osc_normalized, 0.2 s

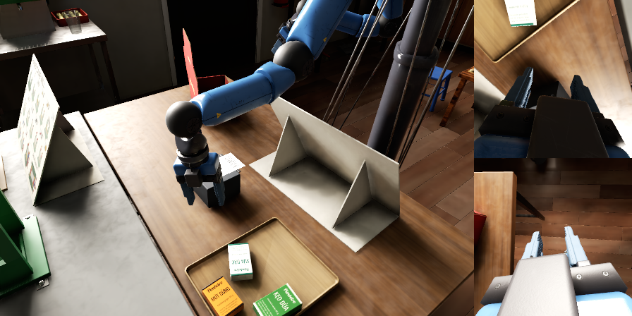R 398 -216 157, 49 -19 -85, -36 -93 0, 40. L 302 691 109, -14 -2 -99, 96 24 -15, 67. Base. Camera 21 1166 676, 30 -72 -63, -92 -39 0

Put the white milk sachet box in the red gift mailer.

[0.000, 0.000, 0.000, 0.000, 0.000, 0.000, 0.14, -0.239, 0.166, -0.046, 0.045, -0.061, 0.124, -0.42, 0.000, 0.000, 0.000]
